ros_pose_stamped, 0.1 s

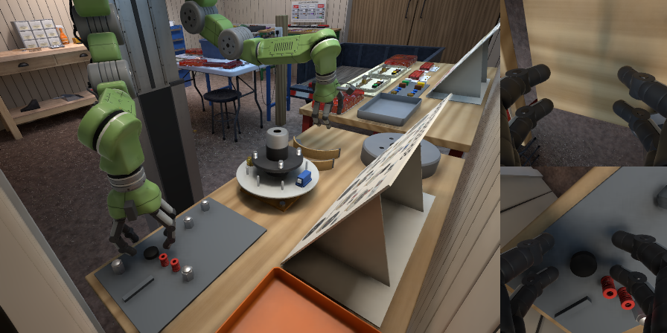R 395 -368 28, 0 0 -100, 62 79 0, 51, tips 18 -33 147, 18 34 147, -18 34 147, -18 -33 147. L 474 316 91, 1 34 -94, -2 -94 -34, 60, tips 19 38 146, 18 -38 146, -18 -38 146, -18 38 147. Base. Camera 828 -533 450, -55 65 -53, 78 63 -5
right_pose: {position: {x: 0.3952, y: -0.3679, z: 0.0283}, orientation: {x: -0.328, y: -0.945, z: -0.001, w: 0.001}}
right_gripper: {position: 0.0510}
right_thumb: {thumb_x: 0.0180, thumb_y: -0.0334, thumb_z: 0.1466}
right_index: {index_x: 0.0184, index_y: 0.0335, index_z: 0.1470}
right_middle: {middle_x: -0.0184, middle_y: 0.0339, middle_z: 0.1470}
right_ring: {ring_x: -0.0184, ring_y: -0.0335, ring_z: 0.1467}
left_pose: {position: {x: 0.4739, y: 0.3158, z: 0.0912}, orientation: {x: -0.985, y: 0.012, z: -0.002, w: 0.173}}
left_gripper: {position: 0.0600}
left_thumb: {thumb_x: 0.0188, thumb_y: 0.0379, thumb_z: 0.1464}
left_index: {index_x: 0.0184, index_y: -0.0380, index_z: 0.1464}
left_middle: {middle_x: -0.0184, middle_y: -0.0380, middle_z: 0.1462}
left_ring: {ring_x: -0.0184, ring_y: 0.0381, ring_z: 0.1465}
base: {forward: 0.0000, left: 0.0000, turn_left: 0.000}

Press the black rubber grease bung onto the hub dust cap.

right_pose: {position: {x: 0.3961, y: -0.3682, z: 0.0166}, orientation: {x: -0.328, y: -0.945, z: -0.001, w: 0.000}}
right_gripper: {position: 0.0444}
right_thumb: {thumb_x: 0.0180, thumb_y: -0.0314, thumb_z: 0.1456}
right_index: {index_x: 0.0184, index_y: 0.0295, index_z: 0.1460}
right_middle: {middle_x: -0.0184, middle_y: 0.0309, middle_z: 0.1460}
right_ring: {ring_x: -0.0184, ring_y: -0.0305, ring_z: 0.1457}
left_pose: {position: {x: 0.4739, y: 0.3158, z: 0.0911}, orientation: {x: -0.985, y: 0.012, z: -0.002, w: 0.174}}
left_gripper: {position: 0.0597}
left_thumb: {thumb_x: 0.0185, thumb_y: 0.0372, thumb_z: 0.1466}
left_index: {index_x: 0.0184, index_y: -0.0388, index_z: 0.1463}
left_middle: {middle_x: -0.0184, middle_y: -0.0378, middle_z: 0.1462}
left_ring: {ring_x: -0.0184, ring_y: 0.0377, ring_z: 0.1460}
base: {forward: 0.0000, left: 0.0001, turn_left: 0.000}
